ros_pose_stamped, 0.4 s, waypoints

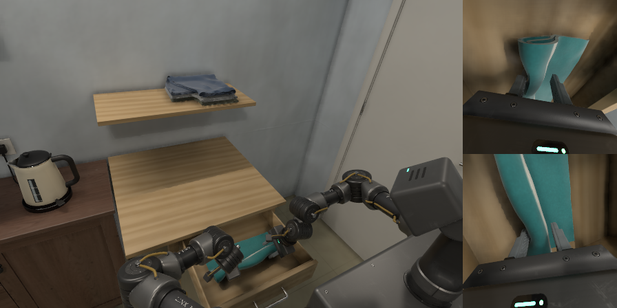R 496 -74 735, 37 21 -90, 92 0 38, 44. L 496 113 734, 36 -24 -90, 93 -1 38, 45. Base. Camera 6 422 1623, 73 -41 -54, -45 -89 7
right_pose: {position: {x: 0.4961, y: -0.0736, z: 0.7345}, orientation: {x: 0.675, y: 0.705, z: 0.211, w: 0.063}}
right_gripper: {position: 0.0442}
left_pose: {position: {x: 0.4963, y: 0.1134, z: 0.7339}, orientation: {x: 0.707, y: 0.670, z: 0.049, w: 0.219}}
left_gripper: {position: 0.0447}
base: {forward: 0.0000, left: 0.0000, turn_left: 0.000}

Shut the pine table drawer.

right_pose: {position: {x: 0.4900, y: -0.0727, z: 0.7439}, orientation: {x: 0.675, y: 0.705, z: 0.210, w: 0.063}}
right_gripper: {position: 0.0682}
left_pose: {position: {x: 0.4897, y: 0.1128, z: 0.7432}, orientation: {x: 0.707, y: 0.670, z: 0.050, w: 0.219}}
left_gripper: {position: 0.0676}
base: {forward: -0.0002, left: 0.0000, turn_left: 0.000}
